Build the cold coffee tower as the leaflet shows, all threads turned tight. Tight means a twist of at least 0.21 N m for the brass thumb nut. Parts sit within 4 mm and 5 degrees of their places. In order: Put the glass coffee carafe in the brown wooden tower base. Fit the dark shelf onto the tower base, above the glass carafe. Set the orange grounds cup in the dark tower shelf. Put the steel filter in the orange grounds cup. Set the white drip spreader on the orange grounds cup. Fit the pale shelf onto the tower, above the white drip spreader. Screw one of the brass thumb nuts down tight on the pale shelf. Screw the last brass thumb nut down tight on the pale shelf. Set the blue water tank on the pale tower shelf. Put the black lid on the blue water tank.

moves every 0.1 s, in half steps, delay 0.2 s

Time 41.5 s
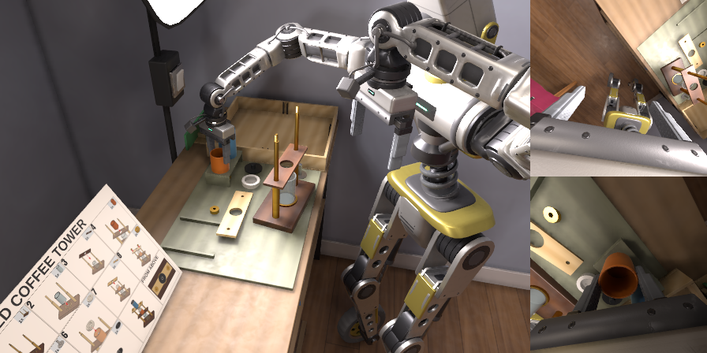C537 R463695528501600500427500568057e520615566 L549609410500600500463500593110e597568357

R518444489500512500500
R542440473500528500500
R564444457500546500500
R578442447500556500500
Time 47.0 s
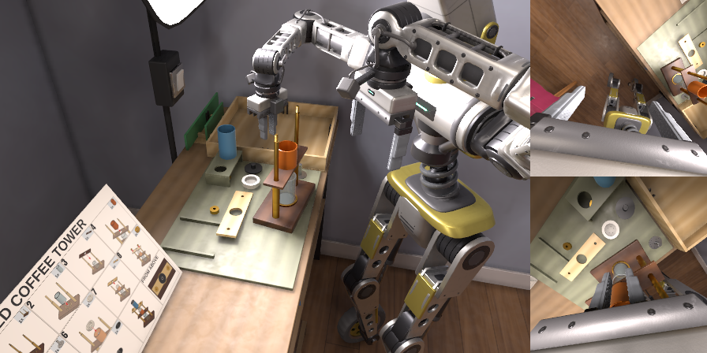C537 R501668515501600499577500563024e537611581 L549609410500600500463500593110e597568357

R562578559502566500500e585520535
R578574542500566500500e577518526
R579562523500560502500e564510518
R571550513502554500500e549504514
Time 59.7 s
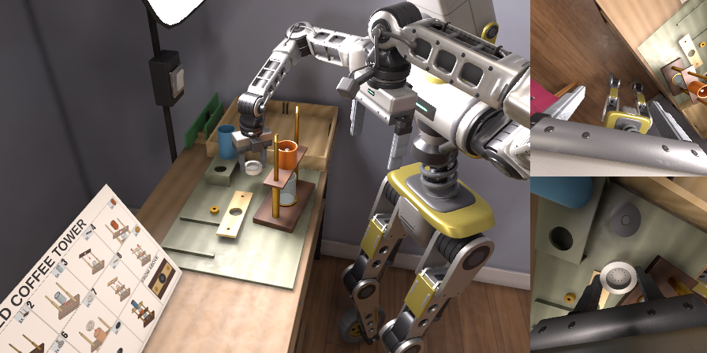C537 R491692517499600500589501546056e529616575 L549609410500600500463500593110e597569357

R528384471500456498500e500472500 Le500502500
R529386469500456498500e493472493
R535396466502458500500e486474486
R540414461502458500500e481474483
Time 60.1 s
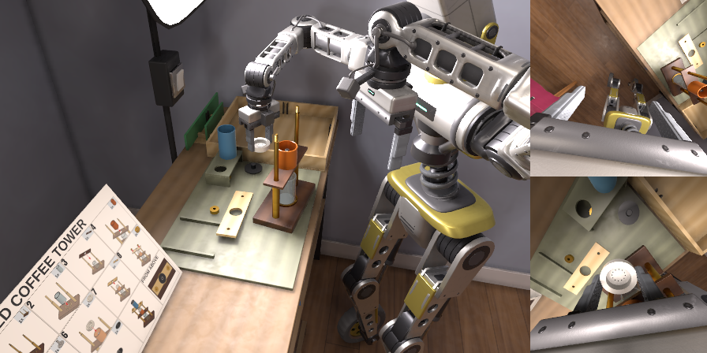C537 R497667511500600500570501571056e530610575 L549609410500600500463500593110e597569357

R551446451500462498500
R558478446500468498500
R551498453500474500500
R539504465500482500500
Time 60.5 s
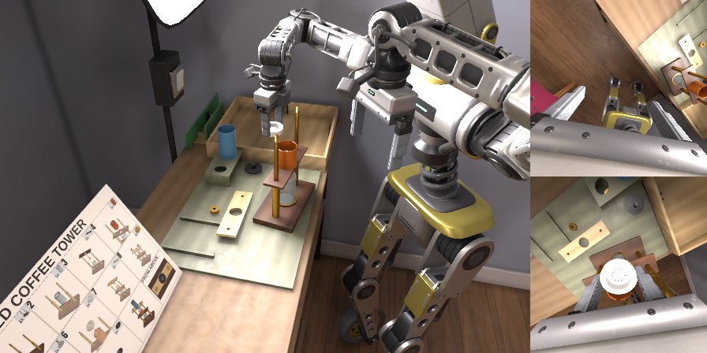C537 R508655501500600501547500588056e525606571 L549609410500600500463500593110e597569357

R525504478498490498500
R514502486498494498500
hold
hold
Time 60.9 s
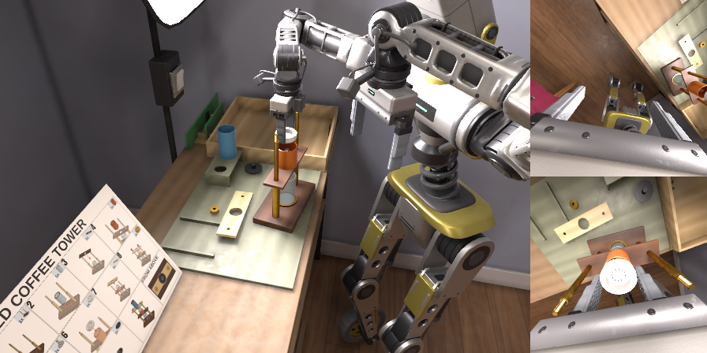C537 R514655496500600500539500592056e522605567 L549609410500600500463500593110e597569357

R500500500
hold
R500502500
R500510500
R500518500
R500524500500498502500
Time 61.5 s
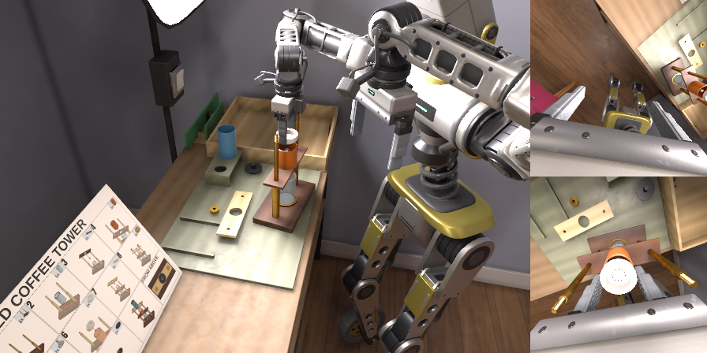C537 R514656495500600500538500592056e521605567 L549609410500600500463500593110e597569357

R500524500
R500520500500500500500
R500516500
hold
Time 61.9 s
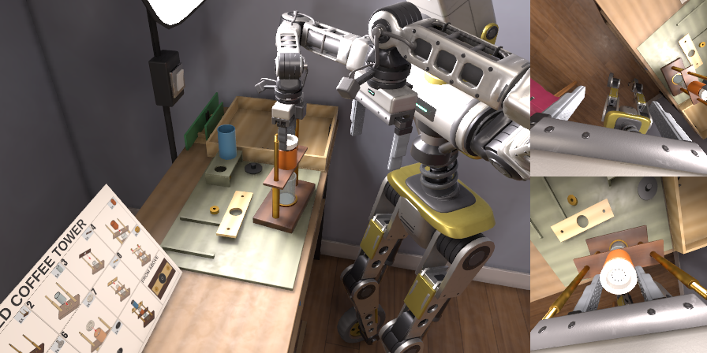C537 R514661495500600500537500593056e521607567 L549609410500600500463500593110e597569357

R500502500
hold
hold
R500502500500500500518
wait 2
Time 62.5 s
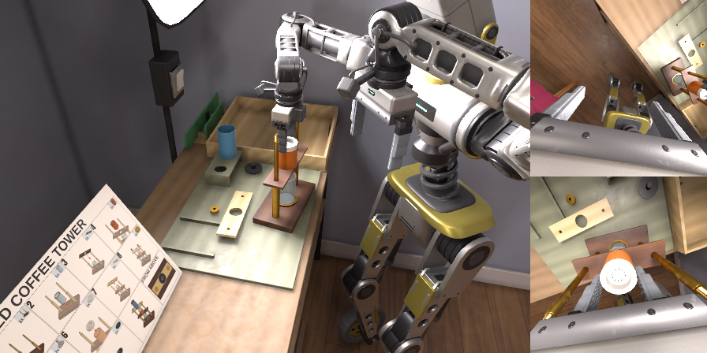C537 R514662495500600500538500593056e521607567 L549609410500600500463500593110e597569357

hold
R500494500
R500486500
R500476500
R500470500
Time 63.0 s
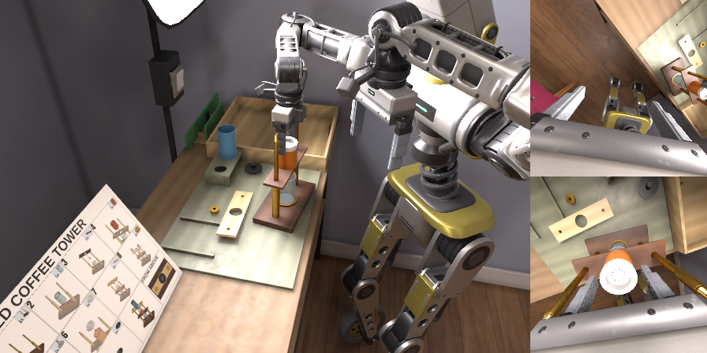C537 R514662495500600500538500593074e521607567 L549609410500600500463500593110e597569357

R500472500
R500480500
R500488500
hold
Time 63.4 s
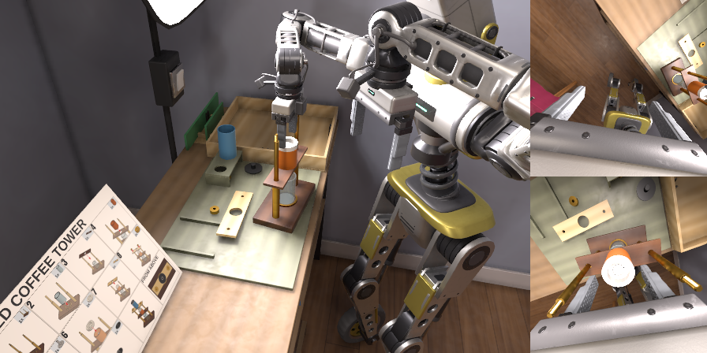C537 R514656495500600500538500593074e521605567 L549609410500600500463500593110e597569357

hold
hold
R492500503500494500460
R481498505500486500460
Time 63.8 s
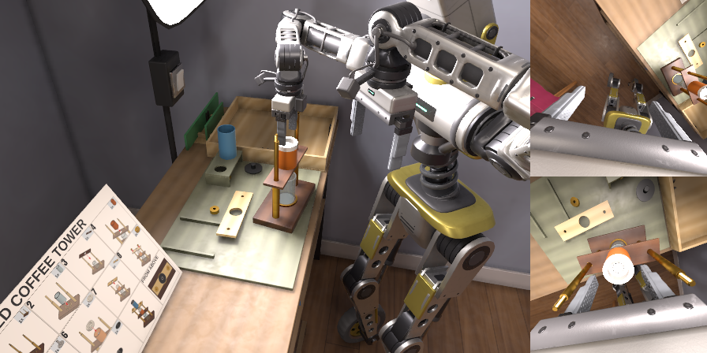C537 R514655495500600500538500593074e521605567 L549609410500600500463500593110e597569357

R461496508500472500468
R443500511500458500500e500498498
R432516505500446502500e495500497
R429536498501434504500
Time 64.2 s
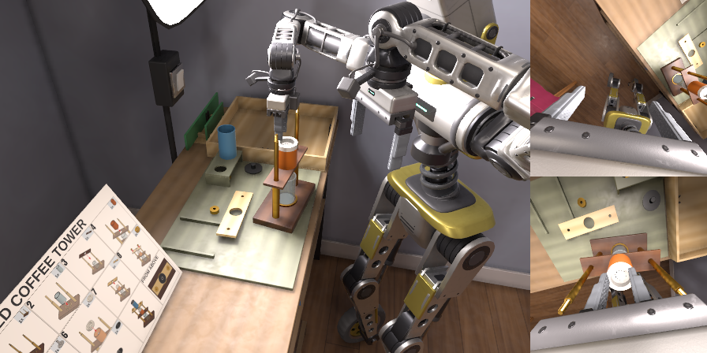C537 R507655497500600500519500598021e521606567 L549609410500600500463500593110e597569357

R431566487501426504500
R436590478499420504500
R441602473497418505500
R443604471495416505500
